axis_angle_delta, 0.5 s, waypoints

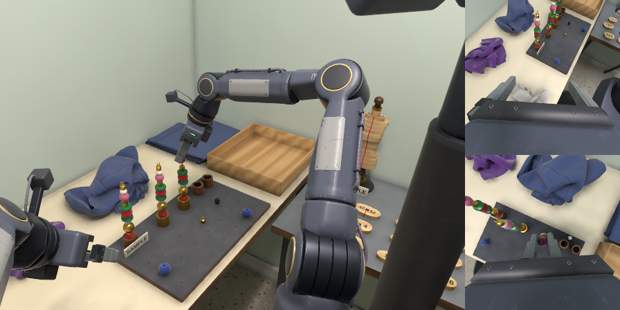R 502 -462 971, 40 14 -91, 34 -94 0, 20. L 441 -32 1028, 18 -63 -76, -96 -27 0, 110. Camera 35 284 1489, 33 -80 -51, -91 -40 3

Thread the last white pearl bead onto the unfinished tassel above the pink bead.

right position: 0.0 0.1 -1.0; rotation: -0.17 -0.73 0.67 0.1; gripper: 3.5
left position: 0.0 0.0 0.0
